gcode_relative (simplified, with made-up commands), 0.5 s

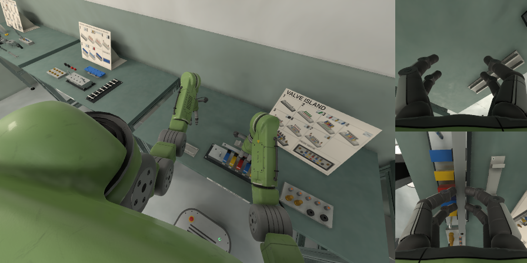R 491 0 115, 2 0 -100, 100 0 2, 12, tips 18 -15 146, 18 14 146, -18 14 146, -18 -14 145. L 572 365 100, 0 0 -100, -76 -65 0, 85, tips 18 50 146, 18 -51 147, -18 -50 147, -18 50 147. Base. Camera 96 39 775, 49 29 -82, 52 -86 0

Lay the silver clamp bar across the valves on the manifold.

T1 G91 G1 X-30.0 Y-1.2 Z-1.4 A0.0 B0.0 C0.0 S0.0
T2 G91 G1 X0.3 Y0.0 Z-0.2 A0.0 B0.0 C0.0 S85.3
